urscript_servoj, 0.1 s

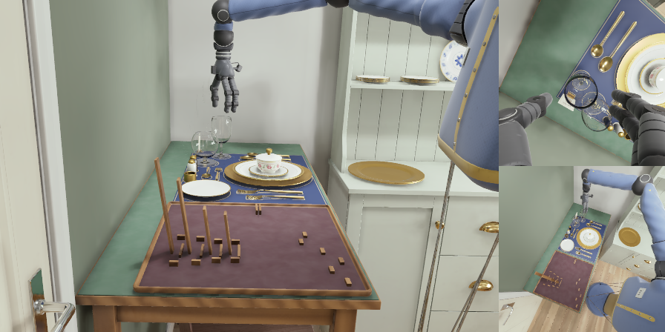R joints 111 50 -129 62 -76 22 -30, 868 -686 218, 0 1 -100, -65 76 0, 103, tips 0 -64 177, 15 62 178, -15 61 178. Torso joints 892. Base. Camera 474 1110 510, 15 -95 -28, -99 -16 3
servoj([1.9305, 0.8747, -2.2430, 1.0821, -1.3237, 0.3816, -0.5319])
rq_move(82)
set_thumb([0.000, -0.064, 0.177])
set_index([0.015, 0.062, 0.178])
set_middle([-0.015, 0.061, 0.178])
set_torso([0.892])
set_base([0.000, 0.000, 0.0000])

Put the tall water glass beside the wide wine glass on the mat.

servoj([2.0089, 0.8601, -2.2705, 1.0930, -1.3837, 0.4109, -0.5392])
set_middle([-0.015, 0.062, 0.178])
set_base([0.000, 0.000, 0.0002])
